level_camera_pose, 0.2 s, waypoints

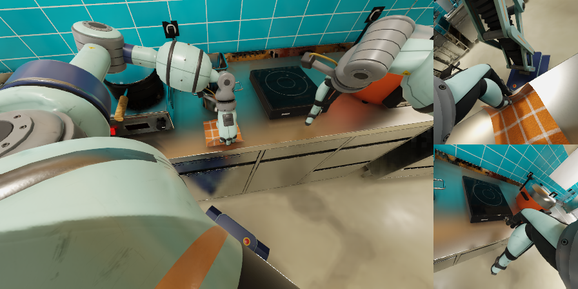R 279 303 330, 0 100 0, 58 0 81, 96, tips 15 -12 123, 21 106 124, 4 106 125, -13 107 122. L 20 481 353, -4 98 20, -18 -20 96, 0, tips 14 -36 125, 22 -50 126, 4 -49 126, -12 -47 122. Camera 1431, -1 82 57, 100 1 0
R570576333500600500558500581096t500500500i500500500m500500500r500500500 L505620338496598520482480596000t500500500i500500500m500500500r500500500

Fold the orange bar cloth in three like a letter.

L505620341499600505482495598000t501488496i499506498m501503498
